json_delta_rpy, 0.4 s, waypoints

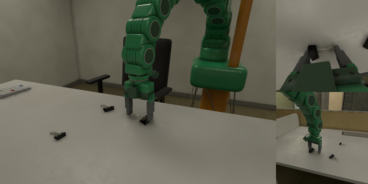R 299 680 773, -3 1 -100, 98 -20 -3, 78. Camera 109 1217 1084, 32 -87 -37, -94 -35 1

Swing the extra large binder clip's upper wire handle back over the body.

{"arm": {"position": {"x": -5.4, "y": 2.2, "z": 10.8}, "rotation": {"roll": -2.9, "pitch": -15.7, "yaw": 0.4}, "grip": 0.73}}
